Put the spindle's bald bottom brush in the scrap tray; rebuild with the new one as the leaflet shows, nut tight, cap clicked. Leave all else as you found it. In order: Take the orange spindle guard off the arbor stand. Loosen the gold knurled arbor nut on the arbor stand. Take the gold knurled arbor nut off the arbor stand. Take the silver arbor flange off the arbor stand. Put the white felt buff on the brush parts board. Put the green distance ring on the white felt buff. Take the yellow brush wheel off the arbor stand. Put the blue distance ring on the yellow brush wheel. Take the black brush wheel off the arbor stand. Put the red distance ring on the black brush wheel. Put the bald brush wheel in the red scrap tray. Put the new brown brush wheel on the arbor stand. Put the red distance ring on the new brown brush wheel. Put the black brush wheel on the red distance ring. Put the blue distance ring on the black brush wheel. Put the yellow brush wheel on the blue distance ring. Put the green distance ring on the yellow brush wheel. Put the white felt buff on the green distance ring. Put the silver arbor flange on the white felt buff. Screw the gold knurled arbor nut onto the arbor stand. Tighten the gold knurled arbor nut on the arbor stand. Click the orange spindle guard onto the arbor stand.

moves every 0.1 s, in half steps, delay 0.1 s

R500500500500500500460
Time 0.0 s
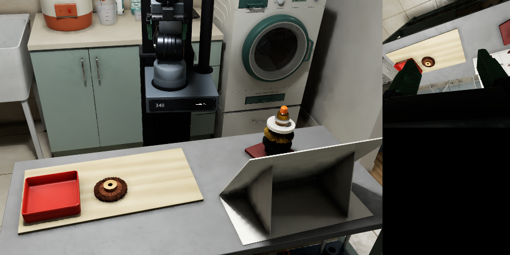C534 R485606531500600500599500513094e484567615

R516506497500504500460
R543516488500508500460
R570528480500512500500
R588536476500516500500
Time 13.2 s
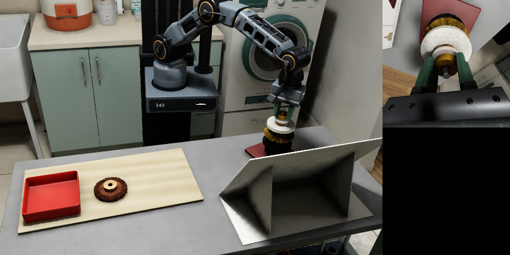C534 R582658507500600500409500542032e524593567

R496500497500394500500
R496500497500416500500
R498500496500458500500
R498500496500488500500
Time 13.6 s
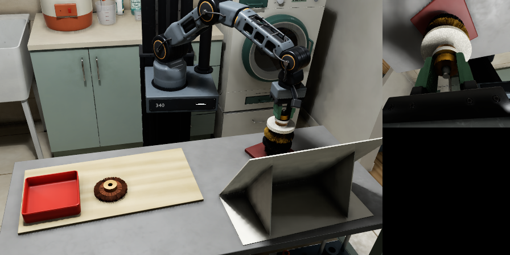C534 R582658507500600500403500478032e524593567

hold
hold
R498500496500502500513
hold
hold
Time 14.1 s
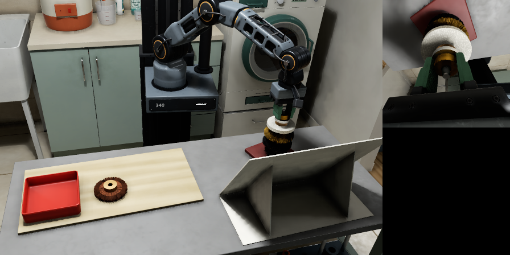C534 R582658507500600500403500476032e524593567

R499500498
hold
hold
R500500500500524500500
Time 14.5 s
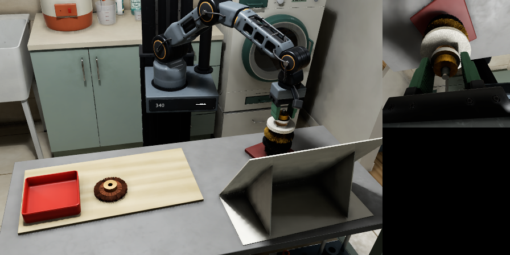C534 R582658507500600500403500476045e524593566

R500500500500568500500
R500500500500600500500
R500498500500612500500
R500498500500614500500
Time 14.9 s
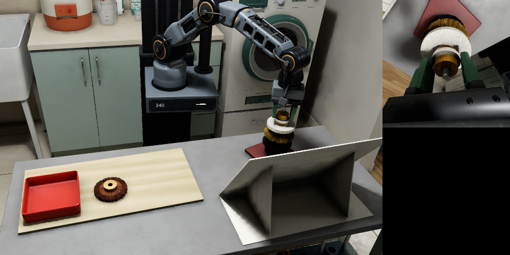C534 R582658507500600500404500528045e524593566

R500500500501614502500
R500500500501614502500
R500500500500614500500
R498500501500612500500
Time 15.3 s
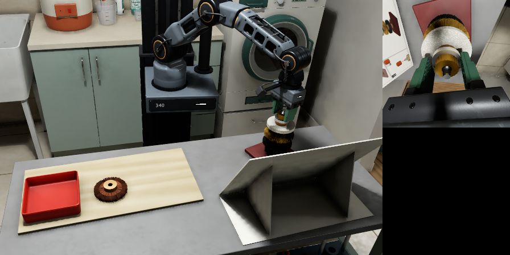C534 R582658507500600500457500591045e524593566

R498500501500612500500
R500500500500614500500
R500500500500614500500
R500500500500614500500
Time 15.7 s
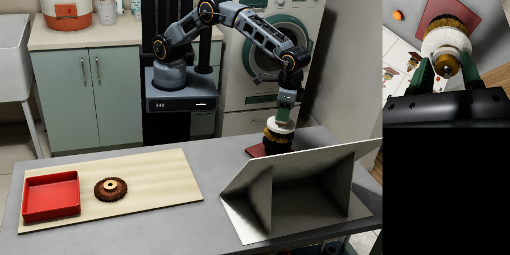C534 R582658507500600500539500592045e524593566

R499500498501612502500
R500500500501614502500
R500500500500614500500
R500500500498612501500
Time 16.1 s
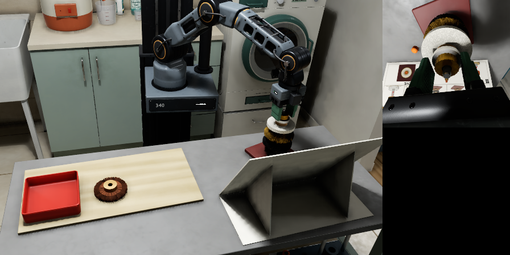C534 R582658507500600500594500533045e524593566

R498500501500612500500
R500500500500612500500
R500500500500614500500
R500500500500614500500
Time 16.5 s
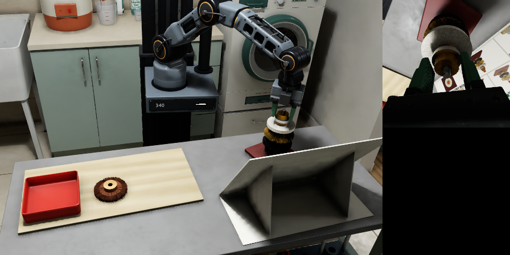C534 R582658507500600500588500453045e524593566

R500500500500612500500
R500498500500612500500
R500500500500612500500
R500500500499614503500
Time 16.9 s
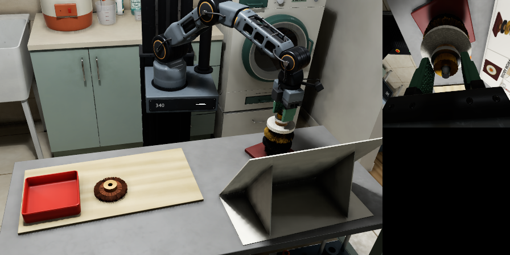C534 R582658507501600500524500403045e524593566

R500500500499614503500
R500500500500588500500
R498500501500544500500
R497500499500512500500
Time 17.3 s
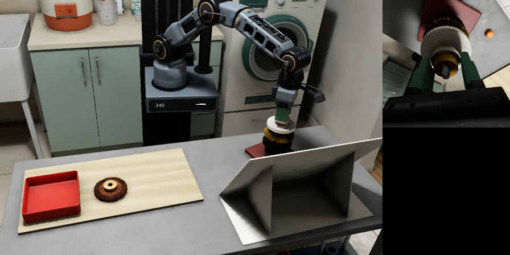C534 R582658507500600500456500410045e524593566

R500500500
hold
R500500500500498500460
R500500500500500500460
R500500500500500500460
hold
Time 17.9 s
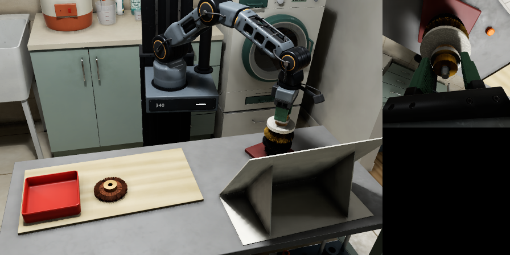C534 R582658507500600500454500411045e524593566

R500500500500500500460
hold
hold
hold
R499500498500474500500
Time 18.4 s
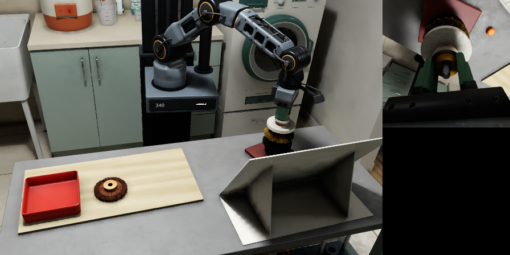C534 R582658507500600500454500411032e524593566

R499500498500430500500
R499500498500398500500
R499500498500388500500
R499500498502386499500
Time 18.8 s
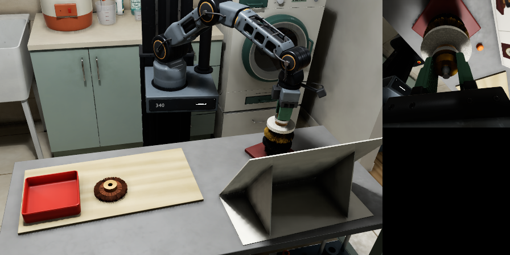C534 R582658507500600500506500400032e524593566

R499500498502388499500
R499500498502388499500
R499500498502386499500
R499500498502386499500
